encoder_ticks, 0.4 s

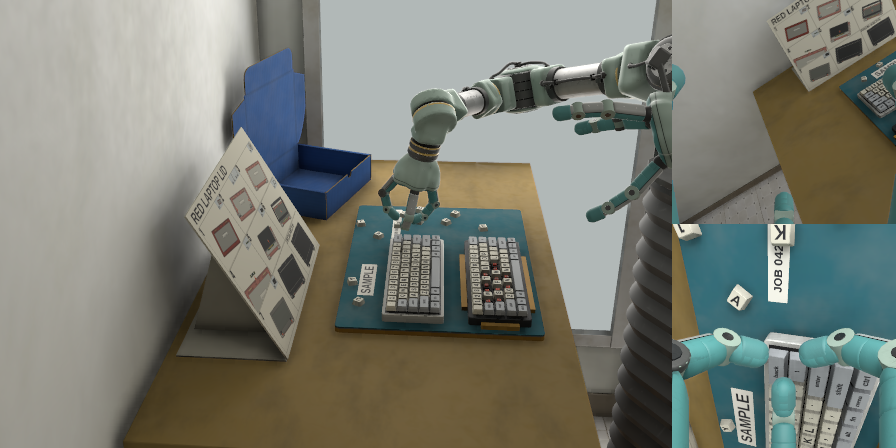R joints 23 70 -25 106 -153 107 49, 431 -501 58, 18 -13 -98, -49 85 -20, 25, tips 0 -21 133, 18 10 133, -18 10 132. L joints 95 47 -71 138 -147 71 -46, 483 40 402, 68 -63 -37, -67 -74 5, 142, tips 0 82 147, 71 -41 147, -71 -41 147. Torso joints 386. Camera 1205 839 802, -38 -82 -43, -90 43 -2
2315,2844,1767,3256,311,3267,2605,25,0,-21,133,18,10,133,-18,10,132,3126,2577,1240,3619,376,2858,1529,142,0,82,147,71,-41,147,-71,-41,147,386

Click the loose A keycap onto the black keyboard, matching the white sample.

2510,2765,1627,2911,372,3310,2452,25,0,-20,133,18,10,133,-18,10,133,3128,2578,1241,3620,378,2859,1529,142,0,82,147,71,-41,147,-71,-41,147,384
